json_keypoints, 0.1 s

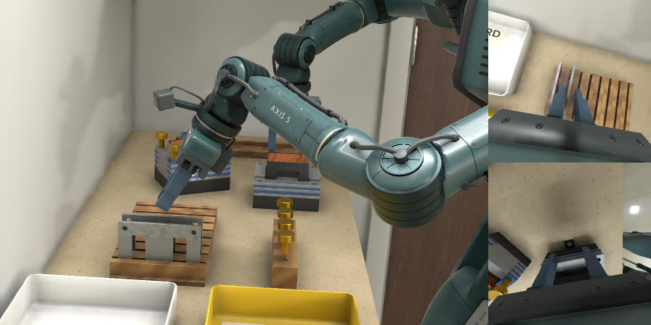R 335 -339 64, 0 0 -100, -98 18 0, 48. L 585 3 116, 49 -8 -87, -16 -99 0, 17. Base. Camera 646 1118 553, -15 -94 -32, -99 14 5
{"right": {"points": [335.2, -338.9, 183.8, 368.8, -345.1, 63.9, 302.1, -333.1, 63.8]}, "left": {"points": [525.6, 13.3, 219.9, 581.8, -15.0, 116.0, 587.8, 21.4, 115.9]}, "base": [0.0, 0.0, 0.000]}

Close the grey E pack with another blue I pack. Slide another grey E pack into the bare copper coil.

{"right": {"points": [335.2, -341.6, 189.8, 368.8, -347.5, 69.9, 302.0, -336.1, 69.8]}, "base": [0.1, 0.0, 0.000]}
